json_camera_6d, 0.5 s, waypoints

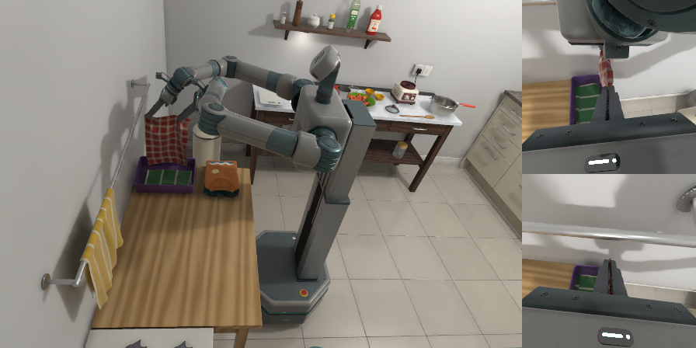R -532 -277 1629, -71 61 35, -9 -57 81, 5. L -388 -269 1649, -76 48 44, -7 -73 68, 3. Base. Camera 1238, 13 -75 -65
{"right": {"position": [-0.532, -0.277, 1.629], "rotation": [-0.700, -0.544, -0.463, -0.092, -0.574, 0.814], "gripper": 0.005}, "left": {"position": [-0.388, -0.269, 1.649], "rotation": [-0.647, -0.485, -0.589, -0.069, -0.732, 0.678], "gripper": 0.003}, "base": [0.000, 0.000, 0.000]}

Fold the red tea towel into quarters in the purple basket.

{"right": {"position": [-0.537, -0.246, 1.647], "rotation": [-0.705, -0.536, -0.464, -0.099, -0.574, 0.813], "gripper": 0.007}, "left": {"position": [-0.394, -0.238, 1.668], "rotation": [-0.656, -0.479, -0.583, -0.067, -0.732, 0.678], "gripper": 0.004}, "base": [0.000, 0.000, 0.000]}
